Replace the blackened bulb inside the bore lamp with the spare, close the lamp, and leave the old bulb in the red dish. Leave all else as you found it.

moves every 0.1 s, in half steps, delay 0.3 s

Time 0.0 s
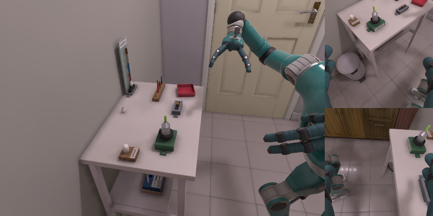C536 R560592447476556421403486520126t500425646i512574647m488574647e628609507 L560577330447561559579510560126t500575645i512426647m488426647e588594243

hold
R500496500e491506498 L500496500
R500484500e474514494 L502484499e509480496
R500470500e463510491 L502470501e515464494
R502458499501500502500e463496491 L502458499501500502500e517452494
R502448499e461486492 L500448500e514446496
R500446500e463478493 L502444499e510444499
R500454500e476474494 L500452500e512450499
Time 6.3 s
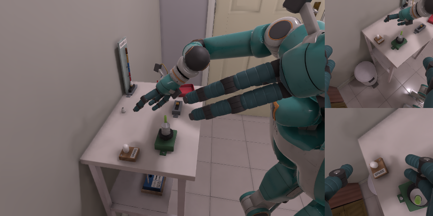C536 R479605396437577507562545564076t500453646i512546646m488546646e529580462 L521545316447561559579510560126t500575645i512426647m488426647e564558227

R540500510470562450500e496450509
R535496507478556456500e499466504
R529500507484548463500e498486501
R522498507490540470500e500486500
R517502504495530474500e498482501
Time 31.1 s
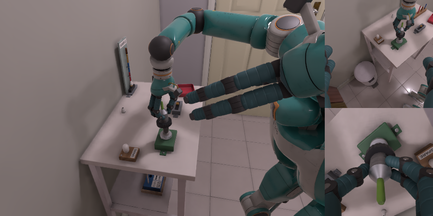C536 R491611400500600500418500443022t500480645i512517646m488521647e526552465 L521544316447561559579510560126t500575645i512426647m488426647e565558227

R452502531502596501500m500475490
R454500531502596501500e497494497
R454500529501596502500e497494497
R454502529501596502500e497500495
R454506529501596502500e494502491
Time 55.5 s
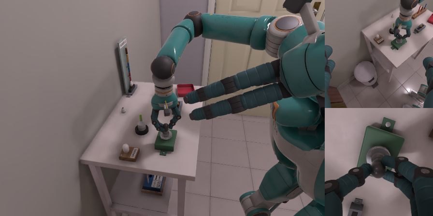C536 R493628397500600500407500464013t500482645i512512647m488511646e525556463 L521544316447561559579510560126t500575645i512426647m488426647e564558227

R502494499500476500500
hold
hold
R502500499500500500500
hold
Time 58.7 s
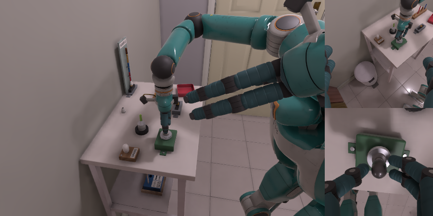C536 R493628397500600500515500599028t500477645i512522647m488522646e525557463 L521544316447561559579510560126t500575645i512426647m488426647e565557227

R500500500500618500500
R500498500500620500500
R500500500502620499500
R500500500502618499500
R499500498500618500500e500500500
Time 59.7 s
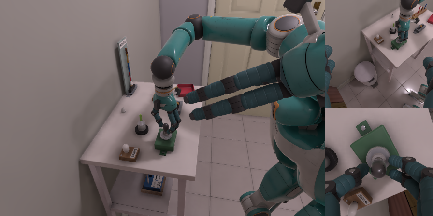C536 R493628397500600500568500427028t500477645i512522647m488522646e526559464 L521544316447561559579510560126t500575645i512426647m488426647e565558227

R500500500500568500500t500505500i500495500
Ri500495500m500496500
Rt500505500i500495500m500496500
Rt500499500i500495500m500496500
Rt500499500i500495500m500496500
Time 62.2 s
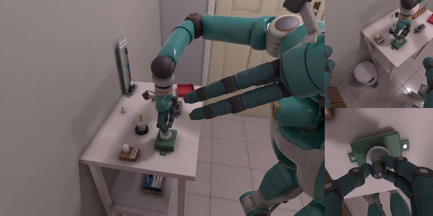C536 R493627397500600500517500598013t500482645i512511647m488512646e525557464 L521544316447561559579510560126t500575645i512426647m488426647e565558227

R501500498500380500500
R501498498499382498500
R502498499498380499500
R502498499498380499500e500492500
R502498499500382500500
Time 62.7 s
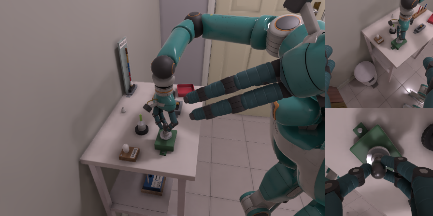C536 R493627397500600500419500559013t500482645i512511647m488512646e525557463 L521545316447561559579510560126t500575645i512426647m488426647e565558227

R502496499500382500500
R502496499499380498500
R502494499499380498500
R502494501500390500500
R501494502500432500500
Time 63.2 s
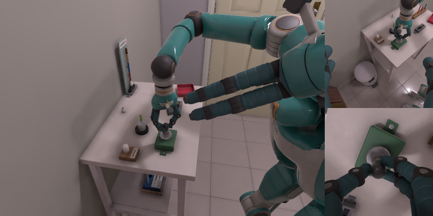C536 R493627397500600500407500462013t500482645i512511647m488512646e525556463 L521545316447561559579510560126t500575645i512426647m488426647e565558227

R501496502500476500500
hold
R500502500500500500500
R500500500
R500488500500504500500
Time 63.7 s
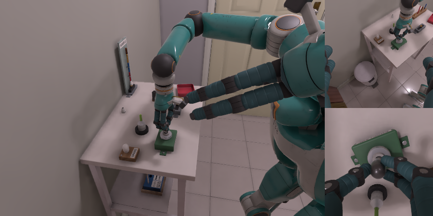C536 R493626397500600500449500414013t500482645i512511647m488511646e525555463 L521544316447561559579510560126t500575645i512426647m488426647e565558227

R500474500500510500500
R498456501500516500500e502472501
R500442506502526499500
R507438527505552503500
R516448552508580506500
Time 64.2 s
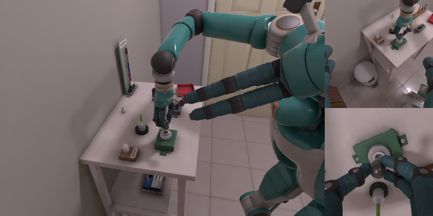C536 R493621397500600500443500418013t500482645i512511647m488511646e526552464 L521544316447561559579510560126t500575645i512426647m488426647e565558227

R520468569511594510500
R523490579512596513500
R524502585510598516500
R524506585509598520500
R526506584508596523500e558476539
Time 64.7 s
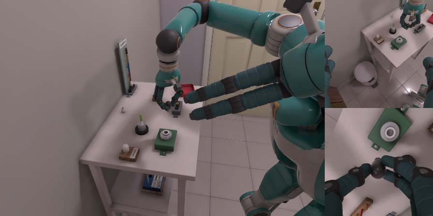C536 R496610410496600507406499467013t500482645i512511647m488511646e532545470 L521544316447561559579510560126t500575645i512426647m488426647e565558227

R526506584507596525500
R524504583505596528500
R524504583504596530500
R526506584500596533500
R526506584499594535500
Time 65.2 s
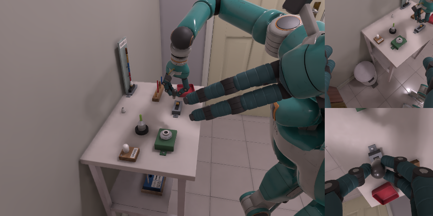C536 R504611436488597523424476560013t500482645i512511647m488511646e551539483 L521544316447561559579510560126t500575645i512426647m488426647e564558227

R524506583499592537500
R524508583498592540500
R526508584497590544500
R526510584496588547500
R526524584496584549500
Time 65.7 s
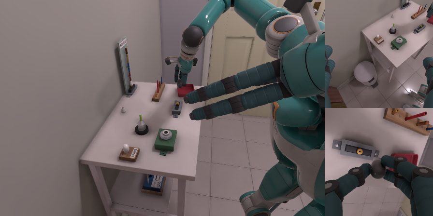C536 R511613459481591536509465593013t500482645i512511647m488511646e569532489 L521544316447561559579510560126t500575645i512426647m488426647e565558227

R524538583496578549500e532492502
R520552569498560542500
R516560552502540532500
R514560538504526522500
R509550529502518516500
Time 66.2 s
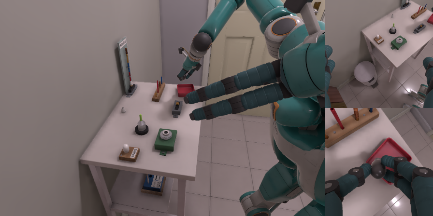C536 R517621482474583550579489560013t500482645i512511647m488511646e580528489 L521544316447561559579510560126t500575645i512426647m488426647e565558227

R506536521503512512500
R505526513502508508500
R503514505501504504500
R501504502
hold
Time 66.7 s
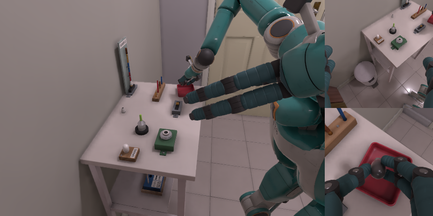C536 R519633490471577557588499547013t500482645i512511647m488511646e575532490 L521544316447561559579510560126t500575645i512426647m488426647e565558227

hold
R498510499
R498520499
R498524499
R500520500
R500516500
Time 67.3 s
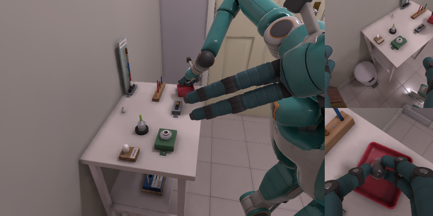C536 R519634490471577557589500546013t500482645i512511647m488511646e573534490 L521544316447561559579510560126t500575645i512426647m488426647e565558227

R500510500
hold
hold
hold
Rt500506498i500494498m500496498
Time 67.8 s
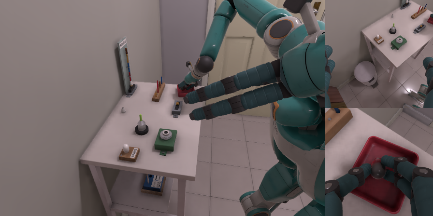C536 R519639490471577557589500546013t500482645i512511647m488511646e570537490 L521544316447561559579510560126t500575645i512426647m488426647e565558227

Rt500501500i500499500m500499500
Rt500498500i500502500m500502500
Rt500497500i500503500m500503500
Rt500496500i500504500m500504500
R500498500t500494500i500510499m500509500
R500488500t500496500
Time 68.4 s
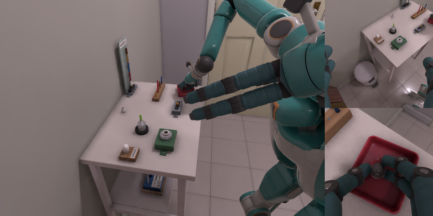C536 R519639490471577557589500546017t500479646i512513647m488513646e570537490 L521544316447561559579510560126t500575645i512426647m488426647e565558227

R499472498t500500499i500506499
R498452499t500502500
R494438493501496498500t500502500
R483424475503484487500
R471420454502472477500
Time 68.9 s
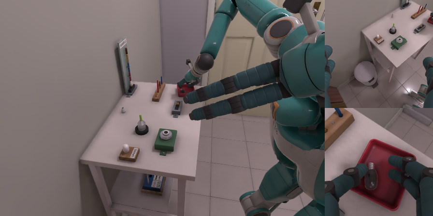C536 R519635490471577557589500546029t500475645i512522646m488522646e572535490 L521544316447561559579510560126t500575645i512426647m488426647e565558227

R461432436502460468500
R453452423503450462500t500496500i500504500m500504500
R447474415504444460500
R445492409503442458500i500504500m500504500
R443498409502440460500
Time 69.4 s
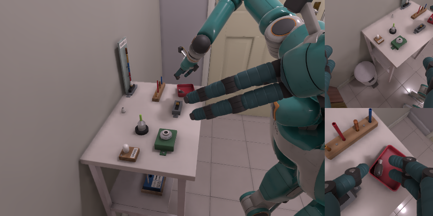C536 R512616478473581551573483566028t500477646i512522646m488522646e577529489 L521544316447561559579510560126t500575645i512426647m488426647e565558227

R445500409499438463500e414534473
R445500409499436465500e415524468
R445498409497434466500
R445500409496434468500
R445500409494434470500
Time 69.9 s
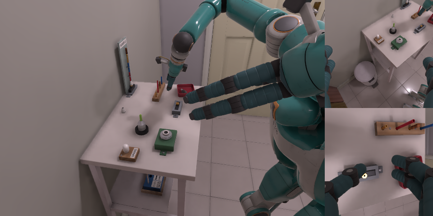C536 R496614450481591538510464593037t500473646i512526647m488527646e552540484 L521544316447561559579510560126t500575645i512426647m488426647e565557227

R445500409495434472500
R445500409493432475500
R445500409492432477500
R445500409491430480500
R445500409489430480500
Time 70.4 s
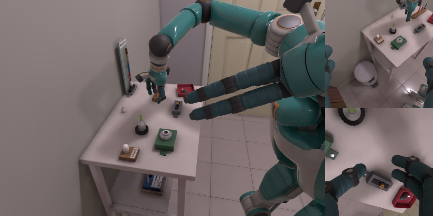C536 R481614424489597523444475579037t500473646i512526647m488527646e531546470 L521544316447561559579510560126t500575645i512426647m488426647e565558227

R445500407489430482500
R445502409488430487500
R446504411487432489500
R453518423487440491500
R464534439490452494500
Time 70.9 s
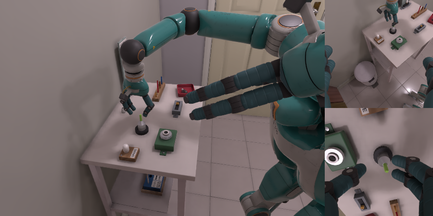C536 R467614401496599509406493534037t500473646i512526647m488527646e519551454 L521544316447561559579510560126t500575645i512426647m488426647e565558227

R477546460496468499500
R488548478498482501500
R494540491500490500500
R495528495
R497516497501498502500
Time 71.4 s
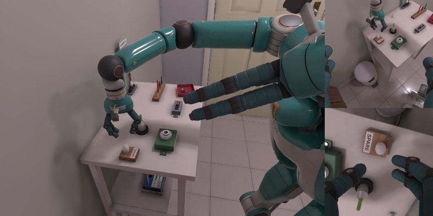C536 R457623384501600500401501490037t500473646i512526647m488527646e511559435 L521545316447561559579510560126t500575645i512426647m488426647e565558227

hold
hold
hold
R501512498t500502500i500499500m500499500
R503526495498500501500t500506498i500496499m500496499
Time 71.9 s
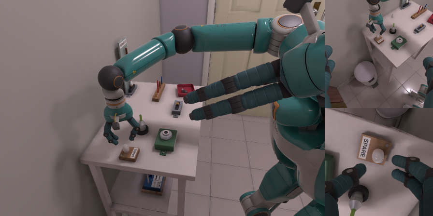C536 R456627383500600501401500488037t500473646i512526647m488527646e511561433 L521544316447561559579510560126t500575645i512426647m488426647e565558227

R505538497t500502500i500499500m500499500
R506540498t500506498i500495499m500495499
R504532499t500501500i500499500m500499500
R502520499t500498501
R500510500i500501501m500501501
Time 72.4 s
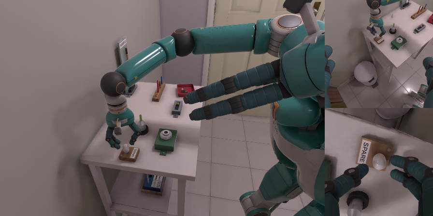C536 R457634382500600500401500488031t500476645i512525646m488525646e511564433 L521545316447561559579510560126t500575645i512426647m488426647e565558227

hold
Rt500499500
hold
Rt500504500i500496500m500496500
Rt500504499i500497499m500497499
R498502501t500503500i500496500m500497500
Rt500505500i500495500m500495500
hold
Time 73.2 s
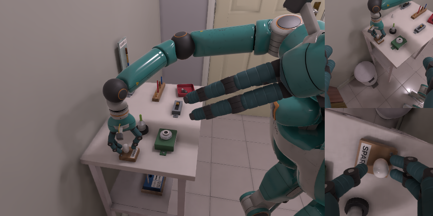C536 R458638382500600500401500488031t500475645i512523647m488524647e511566433 L521544316447561559579510560126t500575645i512426647m488426647e565558227

Rt500505500i500495500m500495500
Rt500505500i500495500m500495500
Rt500505500i500495500m500495500
Rt500499500i500500499m500495500
Rt500503499i500497499m500498499
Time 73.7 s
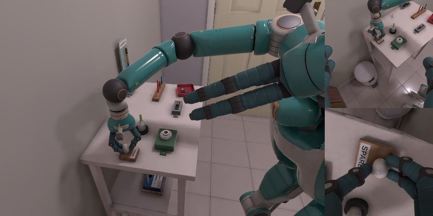C536 R457638382500600500401500488017t500483645i512517647m488517647e511566433 L521544316447561559579510560126t500575645i512426647m488426647e565558227

Rt500508497i500494498m500495498
Rt500512495i500491497m500494497
Rt500510496i500493498m500495498
Rm500494498
Rt500508497
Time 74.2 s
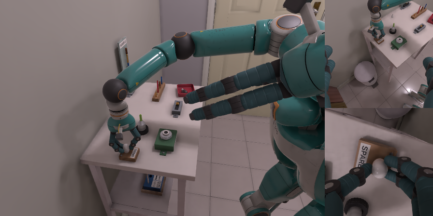C536 R457638382500600500401500488015t500483646i512515647m488514647e511566433 L521545316447561559579510560126t500575645i512426647m488426647e565558227

Ri500492497
hold
R499498498
R500490500
R500480500
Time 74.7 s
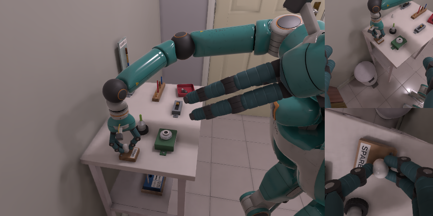C536 R457638382500600500401500488013t500485645i512515647m488515647e511566433 L521544316447561559579510560126t500575645i512426647m488426647e565558227

R500462500t500509496m500493497
R502444501499498498500
R514430507499490498500e501456520
R533430514502478499500i500492497
R563454527500460500500
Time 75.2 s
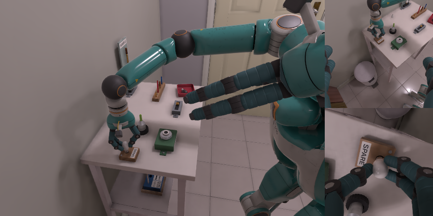C536 R457631382500600500401500487013t500485645i512515647m488514646e511562434 L521544316447561559579510560126t500575645i512426647m488426647e565558227

R586484538499446498500
R594500544499440498500t500510496i500491497m500492497
R591500540499440498500t500511496i500490497
R583502534499446498500t500512496m500491497
R569504527499454498500
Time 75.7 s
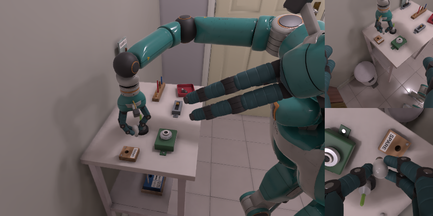C536 R473619389499600500411499455013t500485645i512515647m488514646e517554451 L521545316447561559579510560126t500575645i512426647m488426647e565558227

R553508521499466498500
R537514515499476498500
R519518510499486498500
R505518503
hold
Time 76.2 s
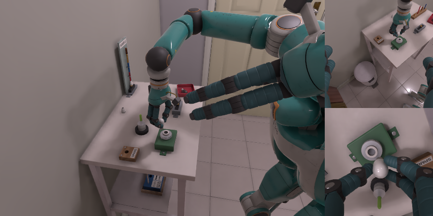C536 R492621397499600500438499422013t500485645i512515647m488514646e525553463 L521544316447561559579510560126t500575645i512426647m488426647e565558227

hold
R500500500
hold
hold
R502502501500494500500
R502504501500488500500
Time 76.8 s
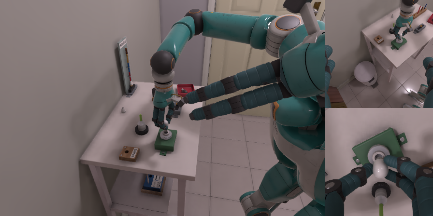C536 R493624397500600500441500419013t500485645i512515647m488514646e525554464 L521544316447561559579510560126t500575645i512426647m488426647e565558227

R501508502500490500500
R500510500
R500510500
R501508502
R501506502
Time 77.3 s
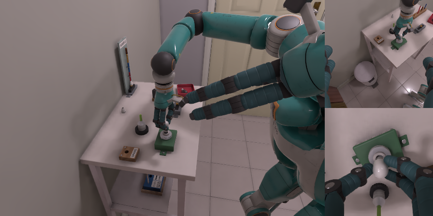C536 R493625398500600500446500416013t500485645i512515647m488514646e525555464 L521544316447561559579510560126t500575645i512426647m488426647e565558227

R501506502
hold
hold
hold
R502500499500550500500
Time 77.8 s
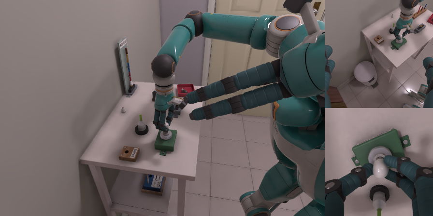C536 R493627398500600500446500416013t500485645i512515647m488514646e526556464 L521545316447561559579510560126t500575645i512426647m488426647e565558227

R501502498502600499500e497498497
R501502498502616499500
R501504498500618500500
R501504496500618500500
R499502496502620499500
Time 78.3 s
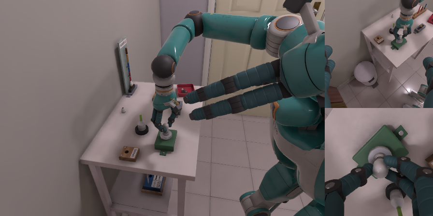C536 R493627398500600500408500460013t500485645i512515647m488514646e525555464 L521545316447561559579510560126t500575645i512426647m488426647e565558227

R499504496502620499500e497500495
R499504496500618500500
R497502497500618500500
R497502497500620500500
R498504499502620499500
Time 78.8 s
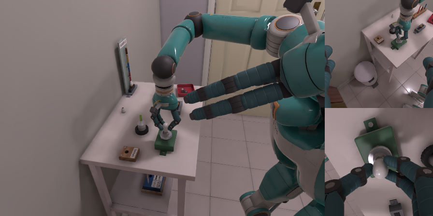C536 R493627397500600500417500556013t500485645i512515647m488514646e525556463 L521544316447561559579510560126t500575645i512426647m488426647e565558227

R496504499502618499500e497500497
R496502499500618500500
R496502501500620500500
R496504501500620500500
R496504501502618499500
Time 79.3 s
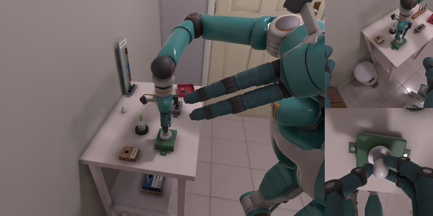C536 R493627397500600500515500599012t500485645i512515647m488514646e525557463 L521545316447561559579510560126t500575645i512426647m488426647e565558227

R497502503502618499500e500500500
R497502503502620499500
R499504502500620500500
R499504502500620500500
R501502504502618499500
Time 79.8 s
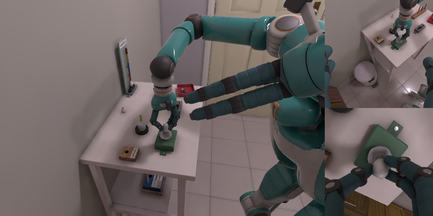C536 R492627397500600500598500518012t500485645i512515647m488514646e525558463 L521544316447561559579510560126t500575645i512426647m488426647e565558227

R501502502502618499500e501500502
R501504502502620499500
R502502501502620499500
R502502501502618499500
R502504501500610500500
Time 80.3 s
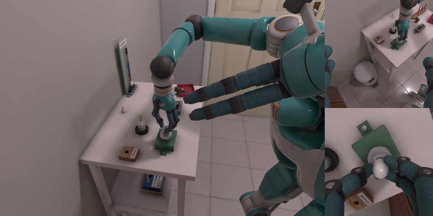C536 R492628398500600500559500419012t500485645i512515647m488514646e526559464 L521545316447561559579510560126t500575645i512426647m488426647e565558227

R502502499500570500500e501498502
hold
R500502500500504500500
hold
hold
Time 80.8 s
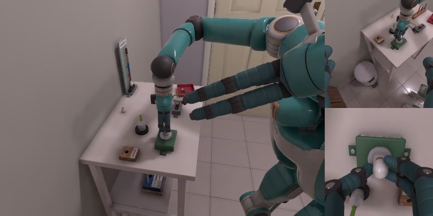C536 R493628398500600499487500401012t500485645i512515647m488514646e526560464 L521545316447561559579510560126t500575645i512426647m488426647e564558227

Rt500509496i500492497m500493497
R500502500500498500500t500503499i500497499m500498499
R501502496502496499500t500499500i500501500m500501500
R500502494502488499500t500498500i500502500m500502500
R499502496500448500500t500497500i500504500m500504500
R499502498498404501500t500497500i500505500m500505500
R499500498498384501500t500495499i500506500m500506500
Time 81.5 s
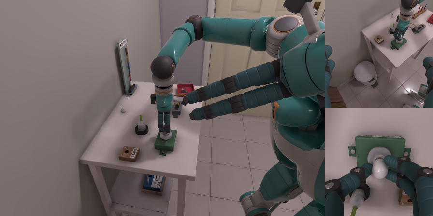C536 R493628398500600500488500401015t500483646i512515647m488515646e526560464 L521544316447561559579510560126t500575645i512426647m488426647e564558227

R499500498498382501500t500495499i500504500
R500500500500382500500t500497500e499490498
R501500502500382500500t500499500
R498498501500382500500t500501500
R500502500499382498500t500501500
